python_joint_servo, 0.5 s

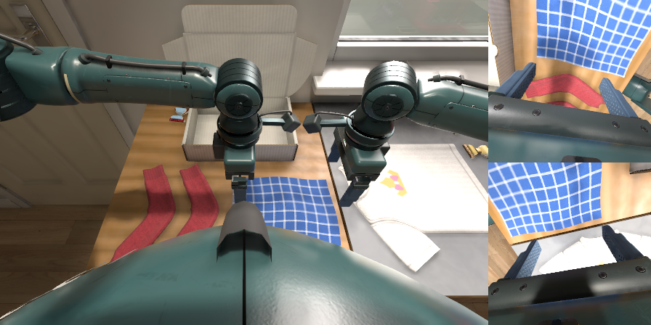R joints 71 53 -79 122 78 -93 -21, 372 -194 125, -1 0 -100, 100 -2 -1, 98. L joints 87 18 -96 107 85 -84 -1, 372 6 129, -1 0 -100, -100 1 1, 101. Torso joints 392. Base. Head 0 53. Camera 103 0 532, 60 0 -80, 0 -100 0
right.servo_j([1.234, 0.924, -1.376, 2.132, 1.368, -1.616, -0.369])
right.gripper.move(0.098)
left.servo_j([1.516, 0.312, -1.676, 1.868, 1.491, -1.466, -0.017])
left.gripper.move(0.101)
torso.move(0.392)
base.move(0.000, 0.000, 0.000)
head.move(0.000, 0.923)

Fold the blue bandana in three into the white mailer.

right.servo_j([1.146, 0.911, -1.427, 2.096, 1.258, -1.537, -0.376])
right.gripper.move(0.036)
left.servo_j([1.432, 0.292, -1.737, 1.817, 1.397, -1.402, -0.041])
left.gripper.move(0.036)
